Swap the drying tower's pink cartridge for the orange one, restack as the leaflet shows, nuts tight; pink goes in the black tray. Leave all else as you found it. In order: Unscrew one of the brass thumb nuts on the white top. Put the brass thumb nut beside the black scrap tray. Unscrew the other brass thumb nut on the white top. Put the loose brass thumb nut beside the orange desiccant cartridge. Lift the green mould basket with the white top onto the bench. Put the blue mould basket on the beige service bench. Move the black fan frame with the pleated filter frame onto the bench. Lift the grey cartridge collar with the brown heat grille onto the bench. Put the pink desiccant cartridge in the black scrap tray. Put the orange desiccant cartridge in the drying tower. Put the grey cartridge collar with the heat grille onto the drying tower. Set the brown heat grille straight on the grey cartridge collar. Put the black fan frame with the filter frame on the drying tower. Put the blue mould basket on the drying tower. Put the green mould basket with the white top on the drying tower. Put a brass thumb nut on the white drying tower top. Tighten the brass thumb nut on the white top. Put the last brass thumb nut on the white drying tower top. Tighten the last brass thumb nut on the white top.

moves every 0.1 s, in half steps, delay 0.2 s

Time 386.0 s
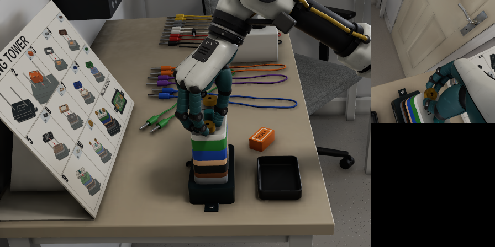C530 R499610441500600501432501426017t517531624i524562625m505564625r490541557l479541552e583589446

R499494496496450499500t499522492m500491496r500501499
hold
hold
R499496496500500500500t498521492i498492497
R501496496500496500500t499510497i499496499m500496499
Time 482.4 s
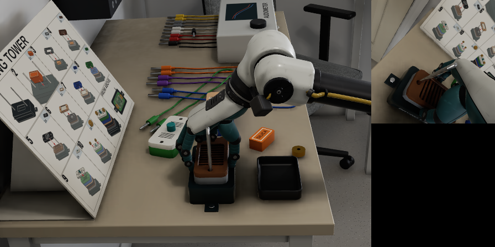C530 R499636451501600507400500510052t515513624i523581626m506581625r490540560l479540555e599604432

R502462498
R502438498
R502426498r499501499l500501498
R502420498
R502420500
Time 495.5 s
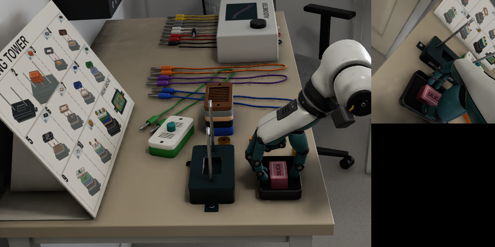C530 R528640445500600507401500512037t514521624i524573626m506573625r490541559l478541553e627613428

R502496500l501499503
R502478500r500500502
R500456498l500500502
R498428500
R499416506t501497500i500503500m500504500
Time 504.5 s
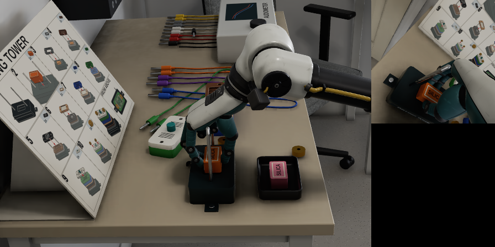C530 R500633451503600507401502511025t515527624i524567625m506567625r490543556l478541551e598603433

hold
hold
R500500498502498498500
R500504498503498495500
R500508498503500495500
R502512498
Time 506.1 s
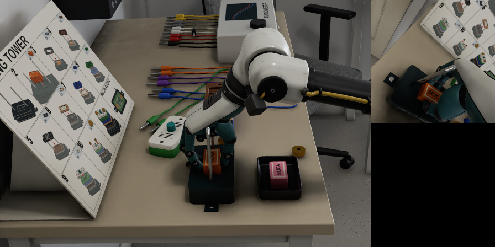C530 R499635451505600508401504511025t515527624i524567625m506567625r490543556l478541551e597603432

R503476497
hold
R502490498
Rt500515496i499492498
hold
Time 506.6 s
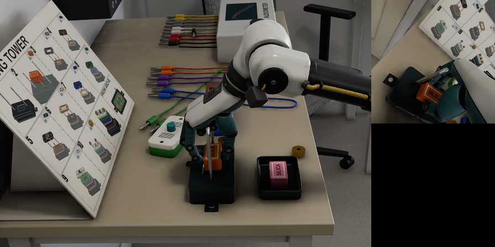C530 R500632451505600508401504511025t516527624i524567625m506567625r490543556l478541551e597602432

hold
R502500498
R502502498500498498500
R503508497
R502510500
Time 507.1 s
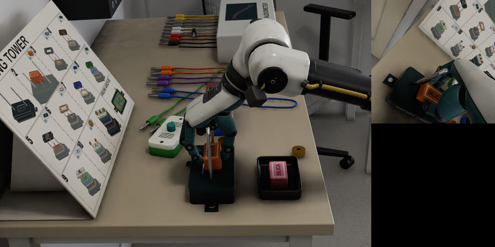C530 R499632451505600508401505511025t515527624i524567625m506567625r490543556l478541551e597602432

R502514500
R502512500
R503506497
hold
hold
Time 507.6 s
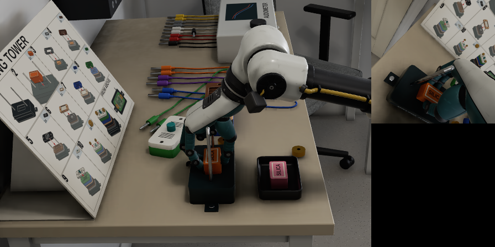C530 R499635451506600508401505510025t514527624i524567625m506567625r490543556l478541551e597602432

R503496497
R503488497
R503482497
R503478497
R503482497
hold
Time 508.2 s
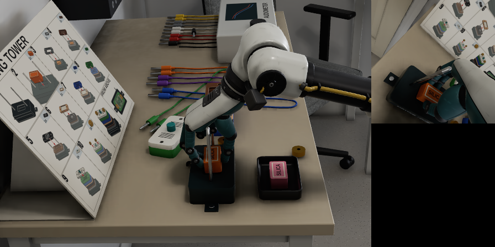C530 R500633451506599508401506510025t514527624i524567625m506568625r490543556l478541551e597602432

hold
hold
R500500498500504500500
R499502496500506500500
R501506496
R502510498
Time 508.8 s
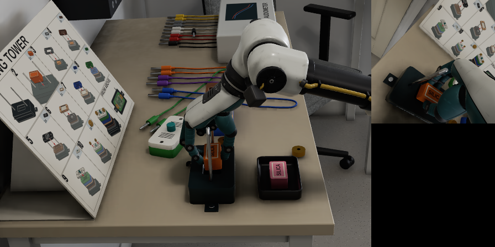C530 R499633451507599508401506512025t514527624i524567625m506568625r490543556l478541551e596602432

R504514499
R502512500
hold
R503504495
Rt503515496
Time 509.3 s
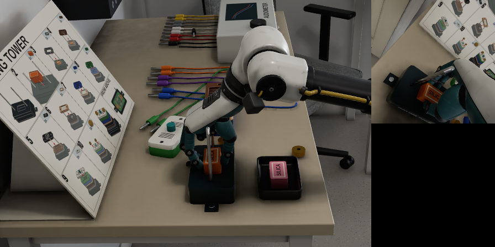C530 R499635451506600508401505513025t514527624i524567625m506568625r490543556l478541551e597602432

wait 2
R505494495
R505486495
R503480495
R502478498
R502484500
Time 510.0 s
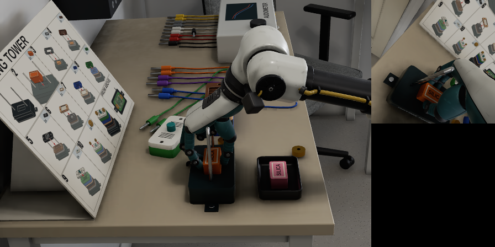C530 R499634451507599508401506513025t515527624i524567625m506567625r490543556l478541551e597602432

R502490500
hold
hold
R502498498502498500500
R504502499
R504508499
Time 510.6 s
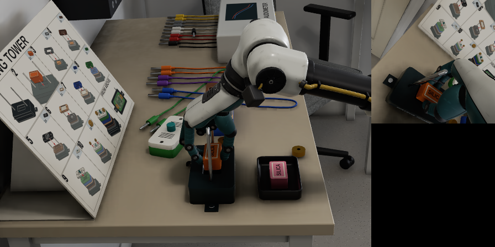C530 R499632451507599508401506513025t515527624i524567625m506567625r490543556l478541551e596602432

R504512499500498500500
R502512498
R502510498
R502506498
hold
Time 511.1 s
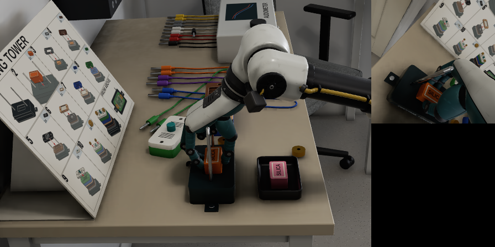C530 R500635451507599508401506511025t515527624i524567625m506567625r490543556l478541551e597602432

Rt500515496
R502506498500500500500
hold
hold
R503498497499500506500
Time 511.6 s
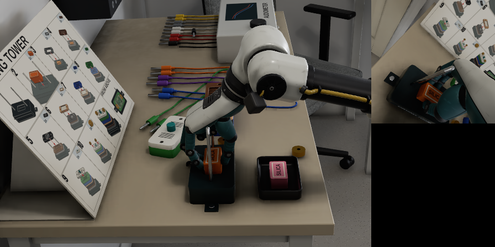C530 R499635451506599509401505511025t514527624i524567625m506567625r490543556l478541551e597602432

R505492497498500511500
R504492499500500510500
R502494498
R502500498
R502504498
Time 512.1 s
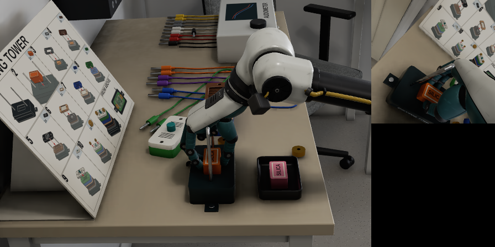C530 R499635451501600508401500511025t514527624i524567625m506568625r490543556l478541551e599604432

hold
hold
hold
hold
hold
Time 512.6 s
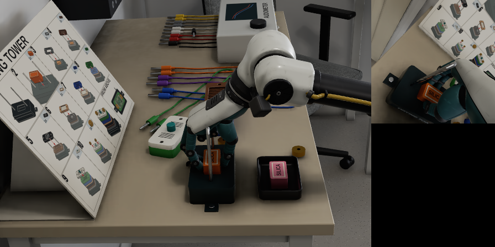C530 R499636451501600508401500511025t514527624i524567625m506568625r490543556l478541551e599604432

hold
R502498498
hold
Rt503515496
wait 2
Rt501508498i500496499m500496498
Rt499500500i500499500m500501500
Rt499498500i500502500m500503500
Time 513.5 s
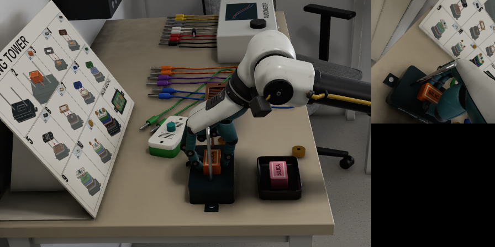C530 R499636451501600508401500511025t515527624i524567625m506567625r490543556l478541551e599604432

Rt500497500i500505500m500504500
Rt500492500i500509500m500508500r500499502l500499502
Ri500510500m500506501r500497503l500499504
Ri500509500r500499505l500499503
Ri500507500r500499503l501499505
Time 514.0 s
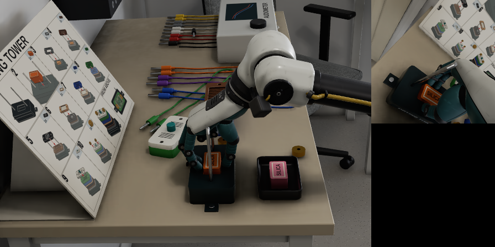C530 R499636451501600508401500511041t514519624i523574625m506575625r490542558l478541553e599604432

Rr500500502
Rt501500500r500500502l501499504
R502484498i500501501r500500502l500500502
R502462498i500499501r500500502
R502434498i500497500r500500502
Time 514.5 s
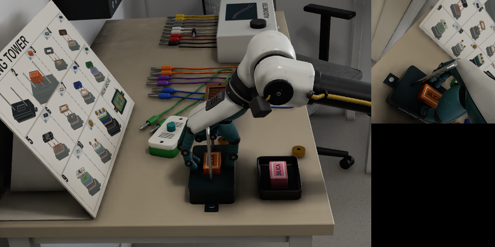C530 R499635451501600508401500511046t515517624i524581625m506576625r490541563l479539559e599604432

R502414500i500496500r500500502
R502402500r500500502
R502400498
R501402506t500488500i500512500m500513500r500499501
R505408522
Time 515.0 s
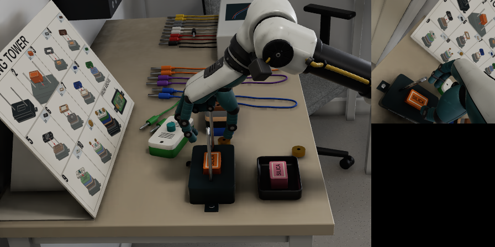C530 R499616451501600508401500511044t515517624i523577626m506576625r490541565l478539559e594600433

R509428549
R513454581
R516476605
R518490613498498500500
R517504609
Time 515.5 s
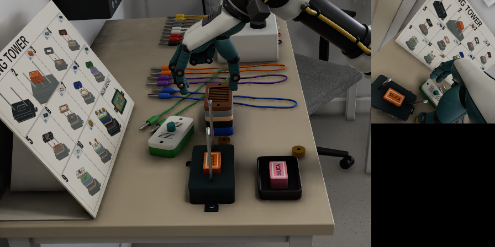C530 R500602463501600508401500511068t515505624i523589626m506589625r490540566l478539559e590596442

R516522603
R516542595
R515560589
R513568581
R512572577
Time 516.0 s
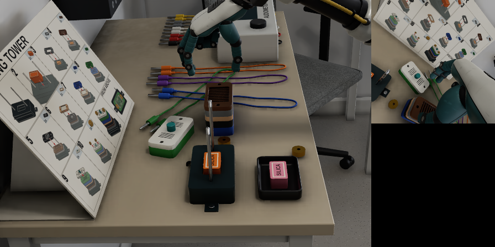C530 R504609491501600507401500510068t515505624i523589626m506589625r490540566l478539559e600591470

R511564559
R508554535
R504534511
R502514500
hold
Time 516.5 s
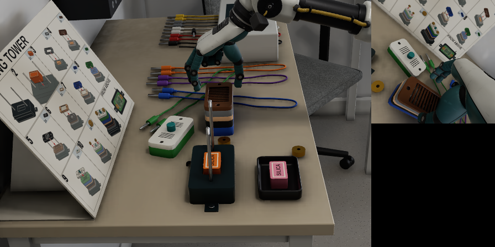C530 R506624504501600507401500510068t515505624i523589626m506589625r490540566l478539559e604590475

R502496498
hold
R502500498
R503514497
R503528495502498500500
R503538497
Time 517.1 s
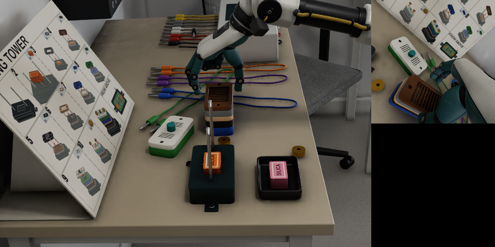C530 R506625504501600508401500510068t515505624i523589626m506589625r490540566l478539559e604590474

R502536498
R502522498
R502506498500500500500
hold
Rt500507500i500495500m500494500
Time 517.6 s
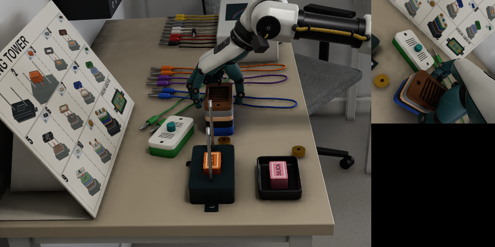C530 R506633504501600508400500509068t515505624i523589626m506589625r490540566l478539559e604592472

Rt500512500i500489500m500488500
Rt500505500i500489500
Rt500504500i500496500m500499500
Rt500505500i500500499m500499500
Rt501515499i500498500m500496499r500501498l501500498
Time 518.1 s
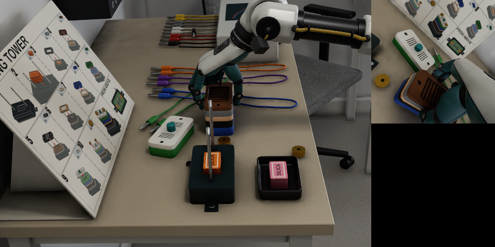C530 R506633504501600508400500509055t515510624i524580626m506580626r490540566l478539559e604592472

Rt501521497i499492499m500491497r500500497
Rt501520497i499490499m500490497r500500497l501500497
Rt501520497i499488499m500487498r500500497
Rm500488498r500500497l500500498
Rr500500497l500500498
Rt501521497r500500497l500500498
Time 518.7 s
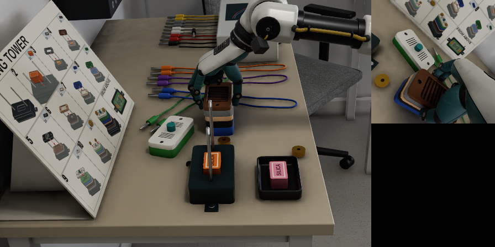C530 R506633504501600508400500509053t515513624i524581625m506581625r490540562l479540556e604592472

hold
Rr500501497l500501498
R503484497
R503464497
R501438494r499501499l500501499
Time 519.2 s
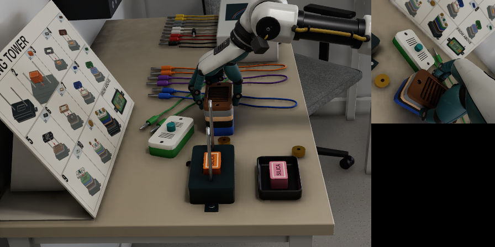C530 R506633504501600508400500509053t515513625i524581626m506581626r490540558l479540553e604592472

R499418488
R498412470
R495412446r500502499l500501499
R490416426
R490422416
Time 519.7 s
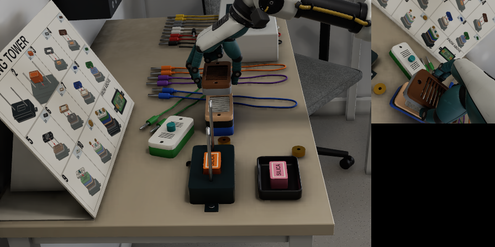C530 R505618501501600508400500509053t515513625i524581626m506581626r490542557l478541552e604590474

R489432410
R490450404
R488468396
R487484390
R487494390
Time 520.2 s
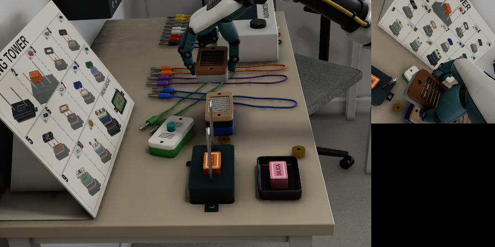C530 R502602477501600508400500509052t515513625i524581626m506581626r490543556l478542551e594593459

R487496392
R490500406
R493506430
R497516456
R500526480
